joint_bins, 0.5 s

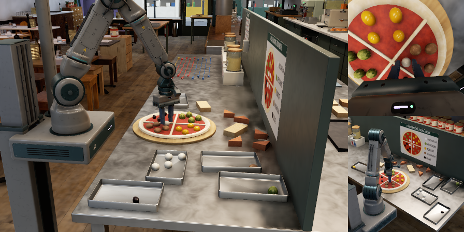R joints -31 24 -4 127 3 29 71, 410 186 46, 1 0 -100, -72 -70 -1, 33. Torso joints 556. Base. Camera 607 -1195 564, -11 94 -34, 99 12 0

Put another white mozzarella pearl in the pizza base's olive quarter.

161 97 127 136 123 152 71 92 128 128 128 128
